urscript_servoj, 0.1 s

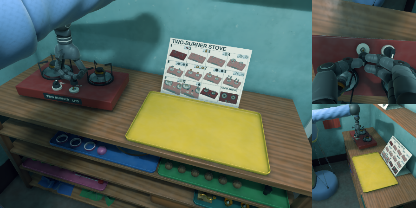R joints 98 12 -111 99 -70 5 78, 712 79 135, -1 0 -100, -14 99 0, 5, tips 0 -15 159, 15 12 160, -15 12 160. Torso joints 750. Base. Camera 14 -562 677, 75 24 -61, 33 -94 5
servoj([1.7137, 0.2027, -1.9419, 1.7197, -1.2141, 0.0918, 1.3668])
rq_move(247)
set_thumb([0.000, -0.015, 0.159])
set_index([0.015, 0.012, 0.160])
set_middle([-0.015, 0.012, 0.160])
set_torso([0.750])
set_base([0.000, 0.000, 0.0000])

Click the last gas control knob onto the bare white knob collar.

servoj([1.7098, 0.2053, -1.9429, 1.7505, -1.2210, 0.0732, 1.3931])
rq_move(255)
set_thumb([0.000, -0.005, 0.152])
set_index([0.015, 0.005, 0.156])
set_middle([-0.015, 0.005, 0.156])
set_base([0.000, 0.000, -0.0002])
